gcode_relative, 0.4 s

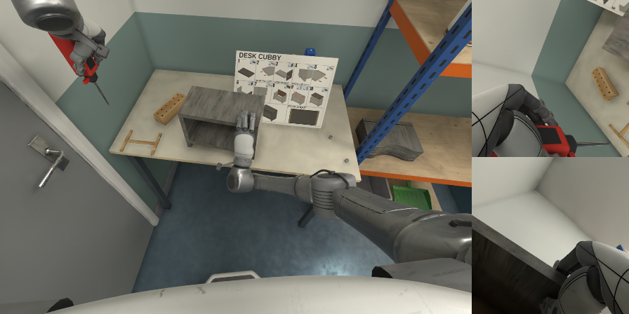R 680 -90 996, 96 -27 3, -3 0 100, 11, tips 17 41 131, 26 67 138, 12 68 138, -11 69 133. L 644 316 1256, 9 53 -85, -98 21 3, 35, tips 14 -24 134, 25 -76 136, 7 -76 135, -10 -75 131. Base. Head -5 56. Camera 123 -6 1575, 56 -5 -83, -9 -100 0

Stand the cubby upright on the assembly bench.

T1 G91 G1 X-0.2 Y0.3 Z-14.0 A0.0 B0.0 C0.0 S0.0
T1 M100 (thumb) -3.4 -4.1 8.2
T1 M100 (index) -0.6 -3.5 -3.3
T1 M100 (middle) -0.1 -2.2 -1.7
T1 M100 (ring) 0.5 -4.5 -2.8
T2 G91 G1 X0.0 Y0.0 Z0.0 A0.0 B0.0 C0.0 S20.3
